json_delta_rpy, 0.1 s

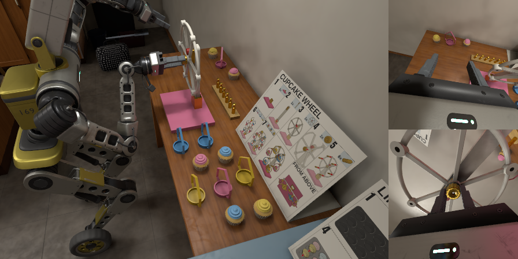R 489 -13 254, 100 -2 1, 2 63 -78, 33. L 484 255 301, 81 8 -58, 5 -100 -7, 70. Base. Camera 274 -897 768, 21 69 -70, 96 -29 0

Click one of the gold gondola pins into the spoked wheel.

{"right": {"rotation": {"roll": 0.2, "pitch": 0.1, "yaw": 0.0}, "grip": 0.25}}
